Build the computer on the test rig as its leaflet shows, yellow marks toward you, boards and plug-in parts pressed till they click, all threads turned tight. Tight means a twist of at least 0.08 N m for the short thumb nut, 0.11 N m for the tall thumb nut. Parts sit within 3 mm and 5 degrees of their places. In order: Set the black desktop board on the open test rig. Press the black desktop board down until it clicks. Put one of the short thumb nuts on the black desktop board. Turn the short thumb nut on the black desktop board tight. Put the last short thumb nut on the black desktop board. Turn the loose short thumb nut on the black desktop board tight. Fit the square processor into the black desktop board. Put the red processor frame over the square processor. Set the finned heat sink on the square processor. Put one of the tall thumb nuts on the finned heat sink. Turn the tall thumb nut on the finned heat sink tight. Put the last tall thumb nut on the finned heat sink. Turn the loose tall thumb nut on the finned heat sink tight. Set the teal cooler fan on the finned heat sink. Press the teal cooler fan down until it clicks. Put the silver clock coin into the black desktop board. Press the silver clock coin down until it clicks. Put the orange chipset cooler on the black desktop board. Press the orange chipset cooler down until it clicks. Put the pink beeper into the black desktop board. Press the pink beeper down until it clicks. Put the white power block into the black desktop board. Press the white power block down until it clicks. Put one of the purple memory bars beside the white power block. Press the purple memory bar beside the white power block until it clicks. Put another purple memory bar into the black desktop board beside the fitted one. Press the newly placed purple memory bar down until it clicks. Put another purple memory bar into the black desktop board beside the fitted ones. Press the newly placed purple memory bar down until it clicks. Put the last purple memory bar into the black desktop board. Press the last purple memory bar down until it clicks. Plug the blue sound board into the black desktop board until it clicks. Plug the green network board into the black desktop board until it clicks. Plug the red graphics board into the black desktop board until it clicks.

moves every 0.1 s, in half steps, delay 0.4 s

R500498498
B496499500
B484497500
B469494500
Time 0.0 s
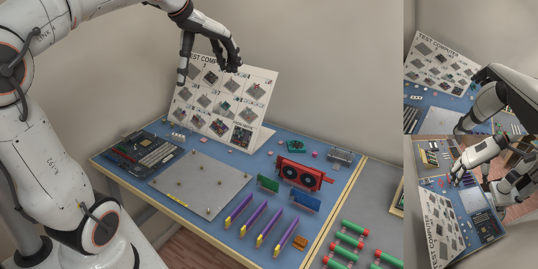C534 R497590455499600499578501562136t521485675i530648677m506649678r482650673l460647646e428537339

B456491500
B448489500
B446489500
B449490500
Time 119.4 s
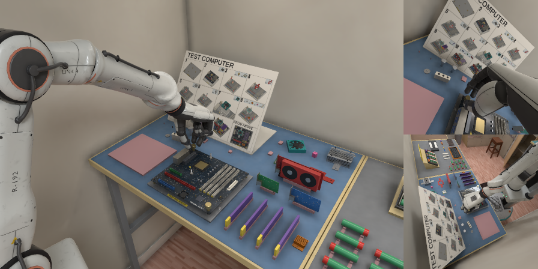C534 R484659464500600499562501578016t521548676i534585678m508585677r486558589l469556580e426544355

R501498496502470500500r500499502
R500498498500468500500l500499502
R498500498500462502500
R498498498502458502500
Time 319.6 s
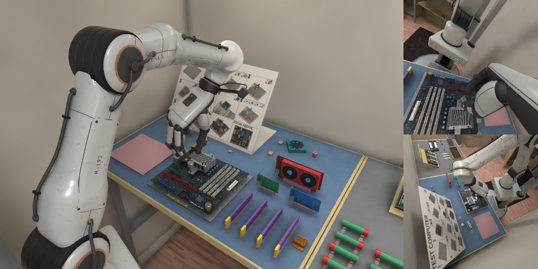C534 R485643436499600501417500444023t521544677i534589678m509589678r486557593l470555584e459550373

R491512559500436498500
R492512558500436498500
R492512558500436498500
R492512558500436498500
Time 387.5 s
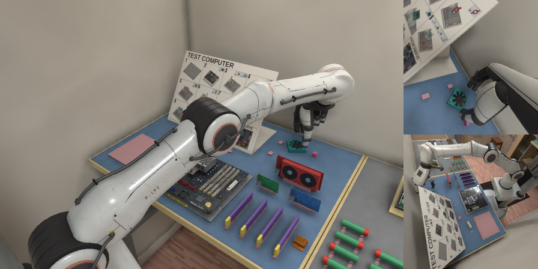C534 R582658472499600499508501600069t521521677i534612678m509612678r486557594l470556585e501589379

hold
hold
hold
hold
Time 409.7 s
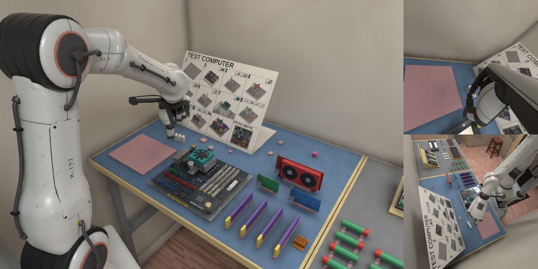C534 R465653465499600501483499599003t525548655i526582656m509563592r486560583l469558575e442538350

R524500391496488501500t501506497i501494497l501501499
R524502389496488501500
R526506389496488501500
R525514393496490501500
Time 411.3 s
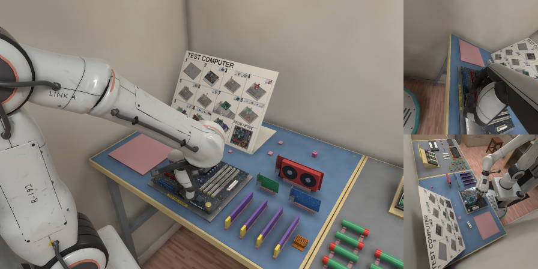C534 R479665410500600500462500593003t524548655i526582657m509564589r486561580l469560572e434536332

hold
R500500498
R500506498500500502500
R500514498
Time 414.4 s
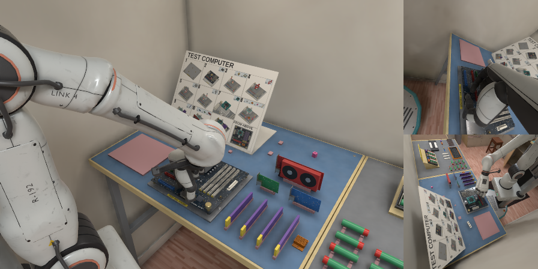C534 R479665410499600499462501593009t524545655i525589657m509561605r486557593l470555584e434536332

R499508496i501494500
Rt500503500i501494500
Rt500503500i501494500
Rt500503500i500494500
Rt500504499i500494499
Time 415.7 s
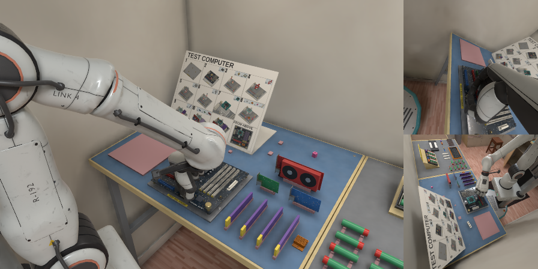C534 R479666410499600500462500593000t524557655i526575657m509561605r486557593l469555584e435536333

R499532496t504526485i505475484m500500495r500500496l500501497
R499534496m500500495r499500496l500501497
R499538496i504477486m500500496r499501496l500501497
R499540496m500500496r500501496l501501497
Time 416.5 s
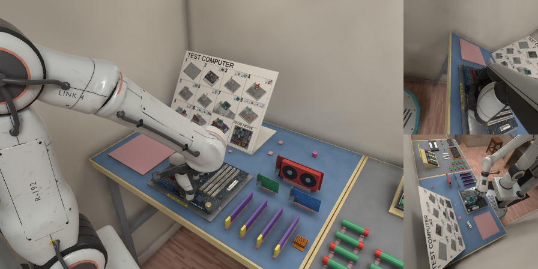C534 R479668410498600500463499593000t524557651i528572653m509562596r486558585l469558577e437536334

R499534496t504523489i504480489m500501499r500501499
R499522496t502511495i501493496m500499505r500499503l501499502
R499508496t500495501i498509502m499499512r500498510l501498506
R499492496t500487503i497516504m499499509r500498507l501498507
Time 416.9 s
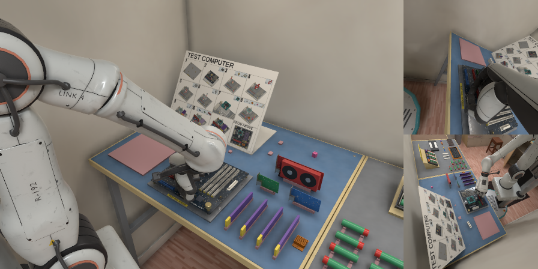C534 R479668410498600500463499593000t524557651i528572653m509562591r486559581l469559573e437536334

R499480496
R500474498i499509502m500500503r500500503l500499502
R500480500m500500503l500499502
Rm500500503r500500503l500500502
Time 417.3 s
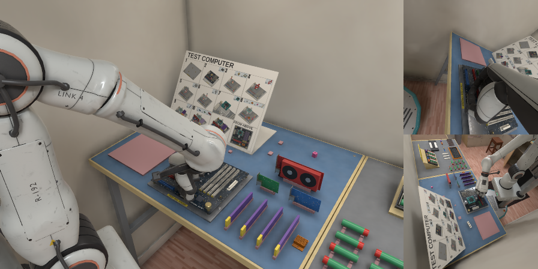C534 R479668410499600499462500593000t524556651i527576653m509561598r486558587l470558577e435536333

Rm500501503r499500503l500500502
Rl500500502
Rr500500502
Rm500500501l501499502
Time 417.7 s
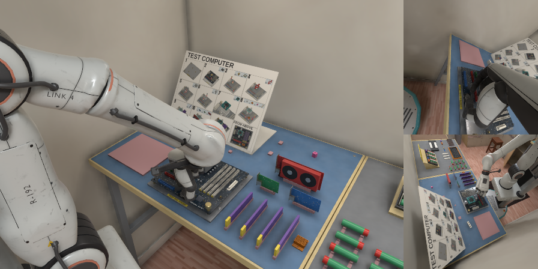C534 R479663410499600500462500593009t524545654i525589656m509561603r486557591l470556581e433536331

hold
hold
hold
R500484498t500498500i499501500
R505466497500502500500
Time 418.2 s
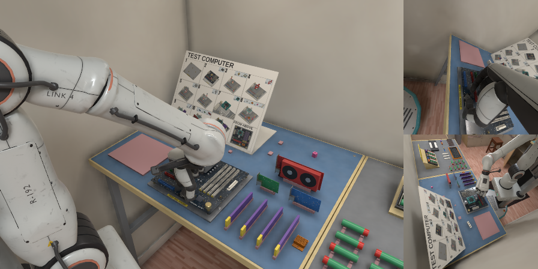C534 R479663410499600500462500593010t524544655i525589656m509562605r486557594l470555585e433536331

R528460486500508500500
R552468470500514500500
R573484459500522500500
R584496453500528500500
R588504452498532500500
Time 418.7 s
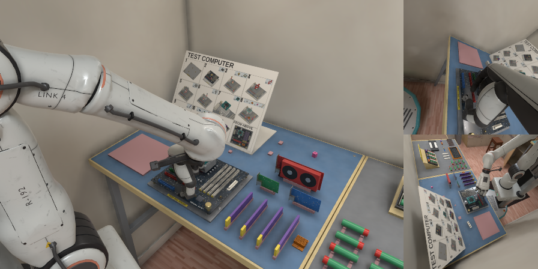C534 R481658409499600500465500594012t524543655i525590657m509562606r486557594l470555585e430536329

R589506450498536500500
R584506453498536500500
R580504454498536498500
R575504457498536498500
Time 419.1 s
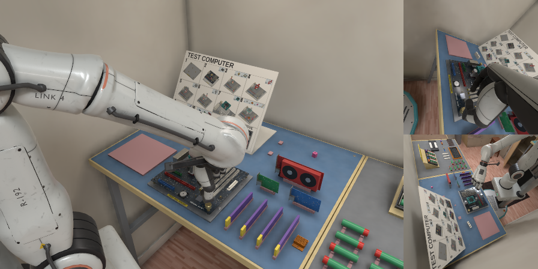C534 R499656400498600501484499599012t524543655i525590657m509562606r486557594l470555585e432536331

R577504457497536497500
R577504457497536497500
R577504457498534498500
R579504456498534498500
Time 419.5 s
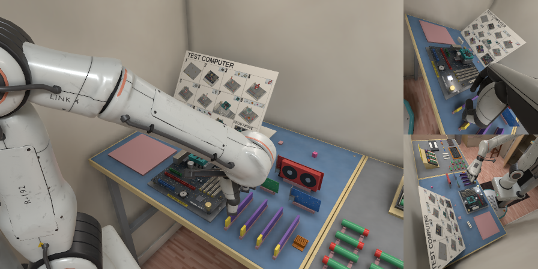C534 R516656390498600502511499599012t524543655i525590657m509562606r486557594l470555585e437536333

R584504455498536498500
R586504451498536498500
R586504451499532496500
R580504454499526496500
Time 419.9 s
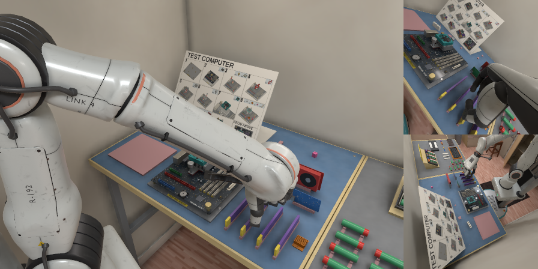C534 R534657381498600501537500593012t524543655i525590657m509562606r486557594l470555585e443536334

R568504462498520498500
R551502472498514498500
R532502483498508498500
R514500491
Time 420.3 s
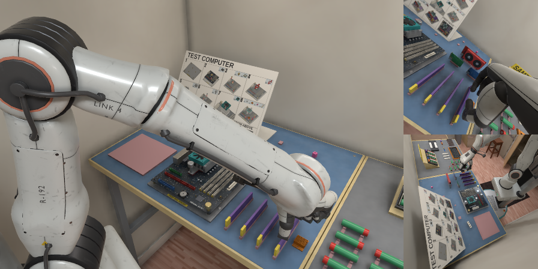C534 R552658371498600502557500582012t524543655i525590657m509562606r486557594l470555585e453538333

R503500497498502498500
hold
hold
hold
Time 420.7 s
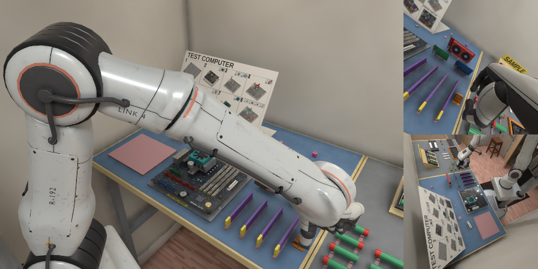C534 R560659367498600501563500578012t524543655i525590657m509562606r486557594l470555585e458539333

hold
hold
hold
hold
R492512507
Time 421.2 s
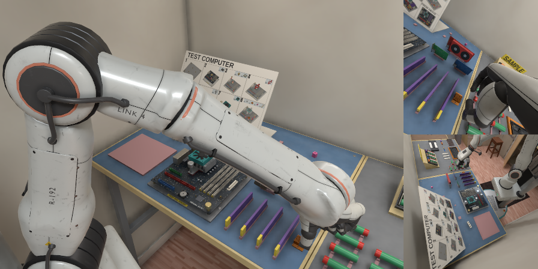C534 R560659367499600501564500577012t524543655i525590657m509562606r486557594l470555585e457539333

R485528513
R481542514
R483546513
R488540510
R495526503500498498500
R498512500
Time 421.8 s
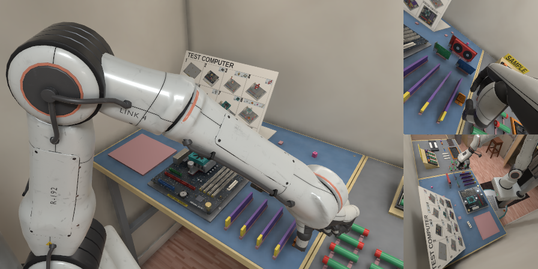C534 R558665369499600501564500577012t524543655i525590657m509562606r486557594l470555585e459539334

hold
hold
hold
hold
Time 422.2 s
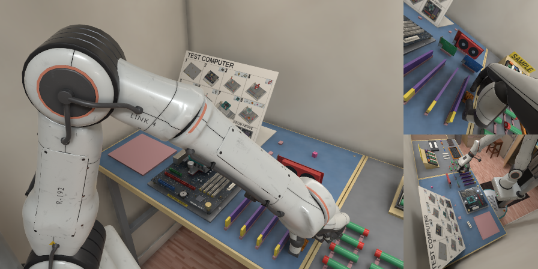C534 R556671370499600501563500578012t524543655i525590657m509562606r486557594l470555585e462540334

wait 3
Rt500506500i500495500
hold
Ri500495500
Rt500497500i501495500
Rt500498499i500498499r500500499
Rt501502499i501497498m500500497r500500497l500501498
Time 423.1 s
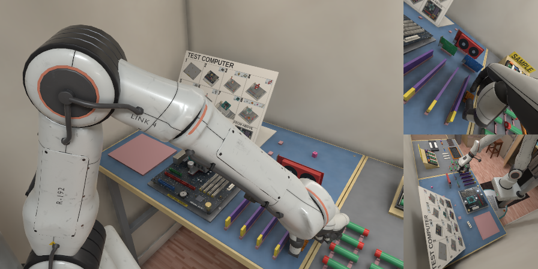C534 R556671370500600501563500578006t524547655i525587657m509562605r486557594l470555585e462540334

Rm500499495r500500496l501500496
Rt501504499i501497499r500500496l501500496
Rm500500495r500500496l500501496
Rt500504499i500496499m500500496r500500496l500501497
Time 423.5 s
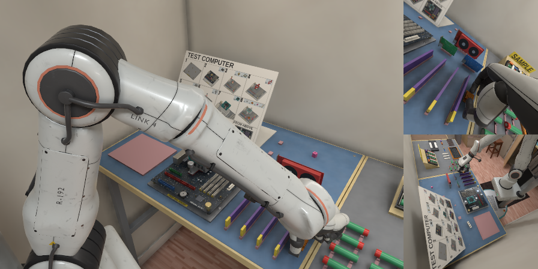C534 R556671370500600501563500578006t524546654i525584656m509562605r486557593l470556584e462540334

Ri500495498m500500496r500501496l500501497
Rt500506498m500500496r500501496l500501497
Ri501494498m500500496r499501496l500501497
R498496500m500501496r499501496l500501497
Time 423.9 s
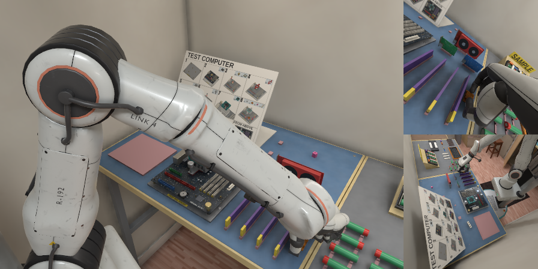C534 R556671370500600501563500578005t525547654i526584656m509561598r486557588l470557579e462540334

R498488500
R498480500t501507497i501494497m500501497r500502498l500501498
R500474500500498500500
R498464502500492500500m500502498r500502498
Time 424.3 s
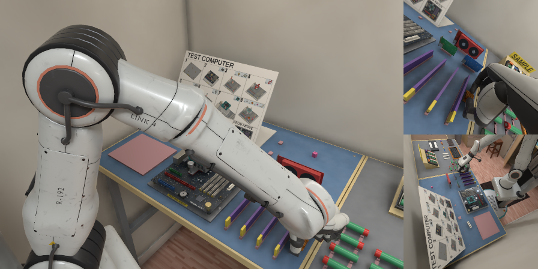C534 R556671370500600501563500578005t524547655i525584657m509561593r486558583l469558575e461540334

R491450504500484500500
R475438513500474500500
R449434528500460500500
R427448541500448502500
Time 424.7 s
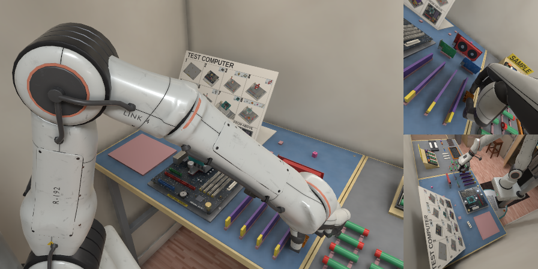C534 R556667371500600501562500579005t524547655i525584657m509563590r486560581l469559573e459539334

R414474549500442502500
R409492552499438504500
R409498550499436504500
R411500550501436504500
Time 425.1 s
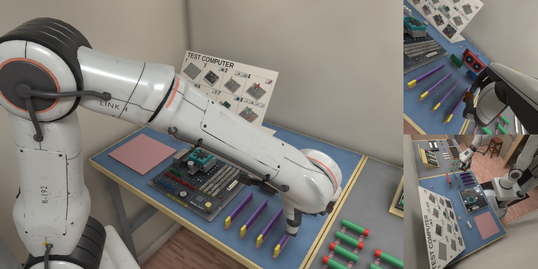C534 R546653376501600500536499593006t524547655i525584657m509564589r486561580l469559573e450537334

R411500552501436504500
R411500552501436504500
R409500552501436504500
R406502553501438504500
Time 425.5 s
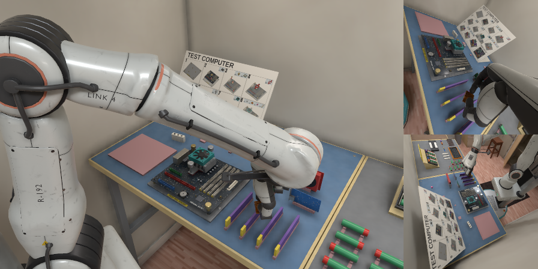C534 R529652385501600499496501600006t524547655i525584657m509564589r486561580l469559573e447537334

R402506554501442504500
R414518547501450504500
R430536538501460504500
R453546527501474504500
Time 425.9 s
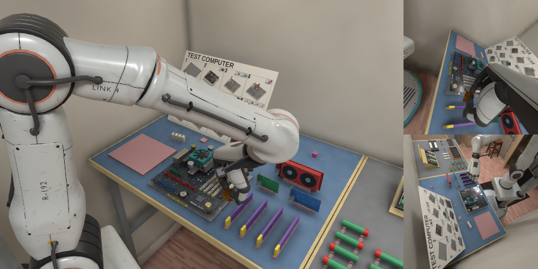C534 R507652398501600500445501583006t524547655i525584657m509564589r486561580l469559573e446537337

R477542511501486504500
R493528503502494502500
R498512500
hold
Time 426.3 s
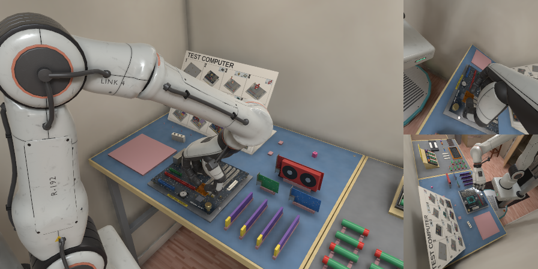C534 R492658406501600499423501563006t524547655i525584657m509564589r486561580l469559573e448537341

hold
hold
hold
hold
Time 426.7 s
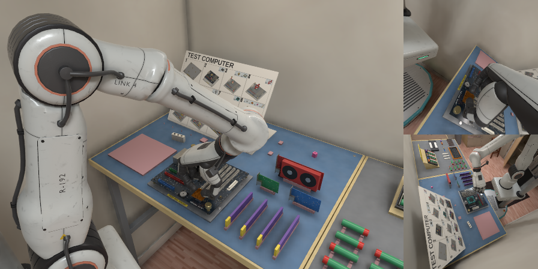C534 R491662406500600500421500561006t524547655i525584657m509564589r486561580l469559573e451538343

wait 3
R500500498498500500500
R500502498496502499500
R502504500494504499500
R500506500494502499500
R500510500
R500510500
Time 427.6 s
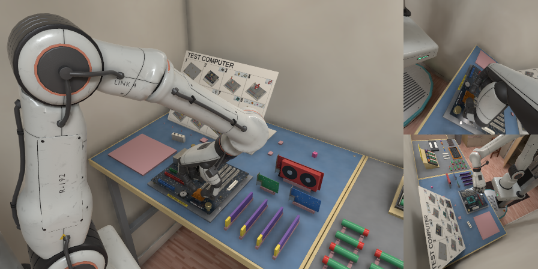C534 R491662406500600498421501562006t524547655i525584657m509564589r486561580l469559573e451538343

R500506498
hold
R498500498500502500500
hold
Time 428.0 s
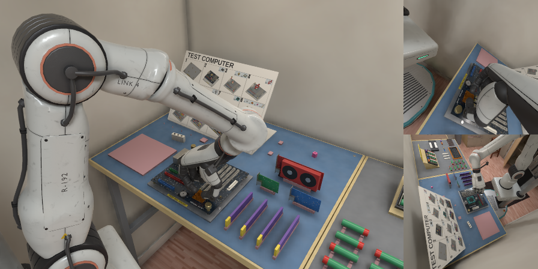C534 R491664406500600495422503563006t524547655i525584657m509564589r486561580l469559573e452538345

R500500500500500500500
Rt500505498i501496498
Rt500502499i500498499
Rt500499500i500501500
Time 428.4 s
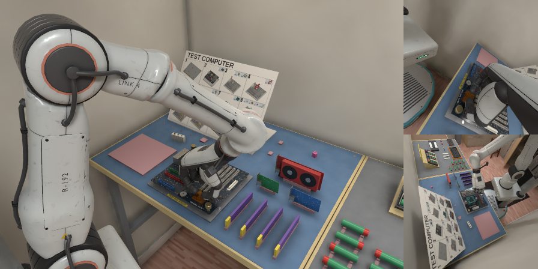C534 R491665406500600495423503563006t524546655i525584656m509564589r486561580l469559573e452538344

Rt500498500i500502500
Rt500498500i500503500
Rt500498500
Rt500499500i499502500m500498506r500498505l501498505
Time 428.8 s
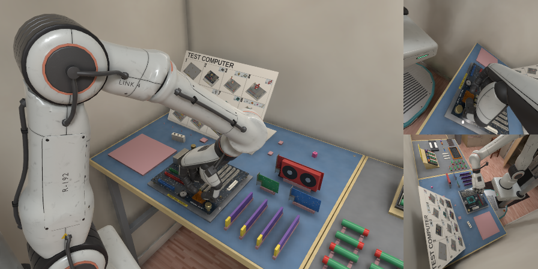C534 R491665406500600495422503563006t524546655i525584656m509564589r486561580l469559573e452538345

Rt500501500m500497510l500499505
R498496498m500498511r500496506l501496505
R498488498m500500509r500499507l501497505
R500482498m500500503
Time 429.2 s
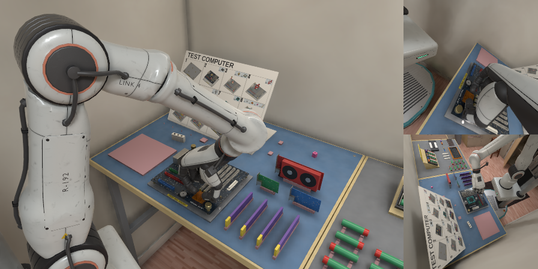C534 R491665406500600495422503563010t524544655i525587656m509563591r486560581l469558574e452538345

R500486498m500500503r500501505
Rr500500503l501500502
Rm500501503r500500503
Rl501501502
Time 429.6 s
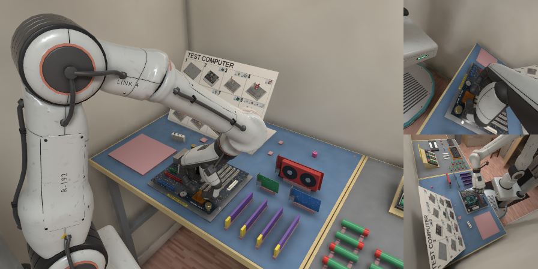C534 R491663406500600496422503563008t524545655i525588656m509561603r486557590l470554581e451538344

Rt500503500i500497500l500501502
R500498498504500501500t500505500i501495500
R500500498506500501500
R501502496506500501500t500503500i501495500
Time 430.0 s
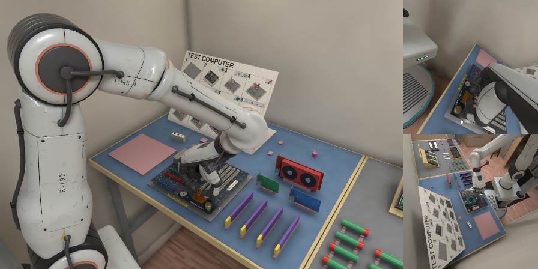C534 R491662406500600495422503563008t524545655i525588656m509562605r486557594l470555583e451538344

R503506497504500501500t500503500i500495500
R501512496i500495500
R500518498502500500500t500503500i500495500
R500518498t500504500i501496501
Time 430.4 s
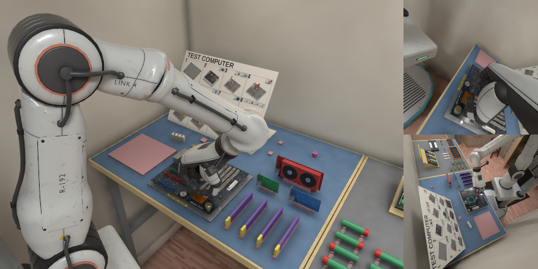C534 R491662406499600499422500563001t525550655i526583657m509562606r486557594l470555585e451538343

R500524498i500497501
R498528498t500503501i500497502
R499534496
R499540496i500498502
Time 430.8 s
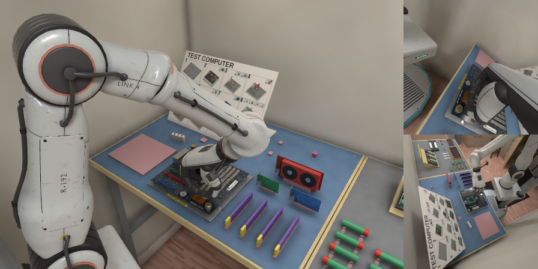C534 R491664406499600500423499563000t524553654i526576655m509562606r486557594l470555585e452538344

R499544496
Rt500503501
Rt500502502
Rt500498502i499503503
Rt501508497i501494498m500500498r500500498l500501498
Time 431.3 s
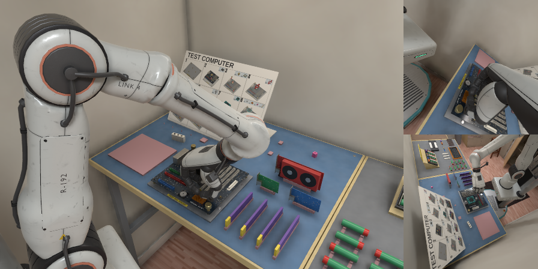C534 R491664406499600501423499564000t525553653i527575654m509562606r486557594l470555585e453538344

R499540496t502513496i502490496m500500497r500500497l501500497
R499522494t501508498i501495499l501500498
R499500494t500496503i498507504m499500500r500500501l500500501
R497478493t499489504i497514505m499500502l500500502
R497458495t499488504i497514505r500500502l500500502
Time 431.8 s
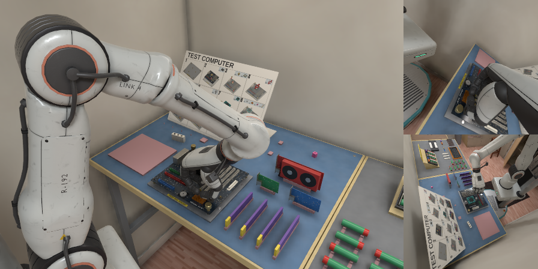C534 R491665406498600500423499564000t525556650i528573651m509562604r486558592l470556583e453539344

R498456500m500500502
R500466500t500497501
R502482500i500501500
hold
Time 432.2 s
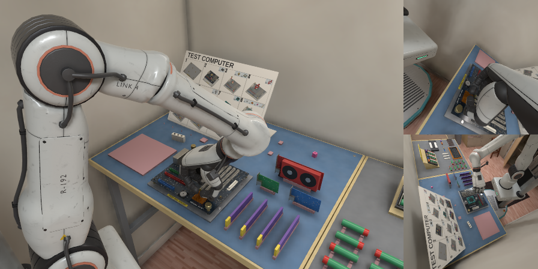C534 R491661406499600500422499563005t524548654i525585656m509562605r486557593l470555584e450538342

R500500498
R498500498
hold
Rt500496505i498507507
